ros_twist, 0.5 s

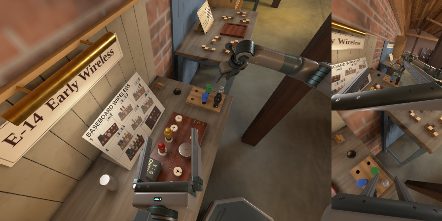R 606 -543 155, 29 -22 -93, -61 -79 0, 55. L 533 33 417, 53 -84 -7, -76 -51 40, 128. Base. Camera 405 170 800, 41 -43 -81, -78 -62 -7

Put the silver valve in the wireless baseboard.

right_twist: {linear: {x: -0.019, y: 0.012, z: -0.133}, angular: {x: -0.19, y: -0.19, z: -0.34}}
right_gripper: {position: 0.055}
left_twist: {linear: {x: 0.000, y: 0.001, z: 0.000}, angular: {x: 0.00, y: 0.00, z: 0.00}}
left_gripper: {position: 0.128}
cmd_vel: {linear: {x: 0.000, y: 0.000}, angular: {z: 0.000}}
